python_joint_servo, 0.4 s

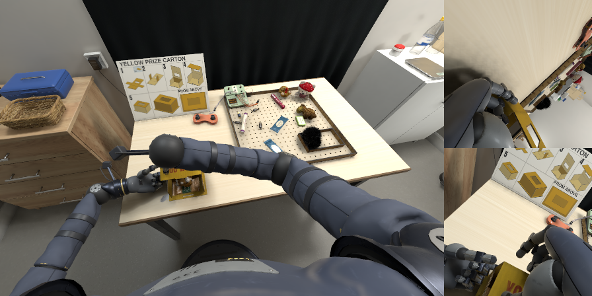R joints 49 0 -71 107 17 -100 80, 431 138 909, -4 20 -98, 100 6 -3, 34, tips 14 12 124, 15 80 125, 7 43 74, -10 41 65, -22 39 59. L joints -2 35 -13 88 118 -61 73, 452 164 835, 17 -89 43, -27 38 89, 51, tips 15 -2 124, 15 -92 125, 7 -43 72, -10 -40 64, -22 -39 58. Torso joints 690. Head -7 54. Camera 122 -9 1391, 58 -7 -81, -13 -99 0
right.servo_j([0.855, 0.003, -1.235, 1.867, 0.290, -1.746, 1.403])
right.gripper.move(0.034)
right.move_thumb(0.014, 0.012, 0.124)
right.move_index(0.015, 0.080, 0.125)
right.move_middle(0.007, 0.043, 0.074)
right.move_ring(-0.010, 0.041, 0.065)
right.move_little(-0.022, 0.039, 0.059)
left.servo_j([-0.038, 0.618, -0.229, 1.539, 2.060, -1.073, 1.269])
left.gripper.move(0.051)
left.move_thumb(0.015, -0.002, 0.124)
left.move_index(0.015, -0.092, 0.125)
left.move_middle(0.007, -0.043, 0.072)
left.move_ring(-0.010, -0.040, 0.064)
left.move_little(-0.022, -0.039, 0.058)
torso.move(0.690)
head.move(-0.128, 0.949)

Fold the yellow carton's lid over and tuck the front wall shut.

right.servo_j([0.803, 0.022, -1.391, 1.937, 0.096, -1.746, 1.491])
right.gripper.move(0.032)
right.move_thumb(0.014, 0.014, 0.124)
right.move_ring(-0.010, 0.041, 0.066)
right.move_little(-0.021, 0.039, 0.059)
left.servo_j([-0.032, 0.599, -0.221, 1.510, 2.086, -1.101, 1.238])
left.gripper.move(0.053)
left.move_thumb(0.015, -0.001, 0.124)
left.move_index(0.015, -0.093, 0.125)
left.move_middle(0.007, -0.043, 0.074)
left.move_ring(-0.010, -0.040, 0.067)
left.move_little(-0.022, -0.039, 0.060)
